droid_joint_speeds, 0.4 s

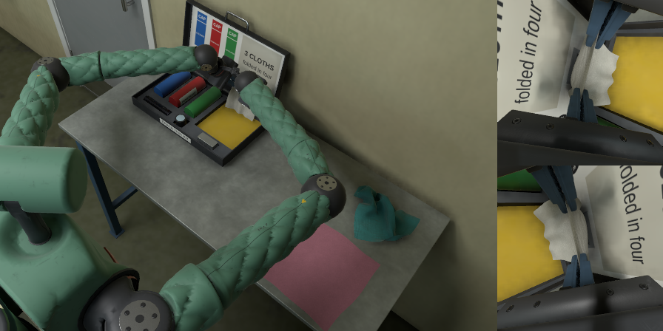R joints 86 12 -93 78 59 -61 -19, 963 173 119, 54 23 -81, 83 0 56, 3. L joints 76 49 -78 92 67 -58 -47, 964 269 121, 54 -22 -81, -83 0 -55, 3. Torso joints 667. Base. Camera -34 -569 1317, 49 37 -79, 64 -77 3

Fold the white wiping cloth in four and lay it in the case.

[-0.03, 0.05, -0.01, 0.16, -0.05, -0.05, 0.10, 0.96, -0.05, 0.07, 0.00, 0.14, -0.04, -0.01, 0.07, 0.97, 0.000, 0.000, 0.000, 0.000]
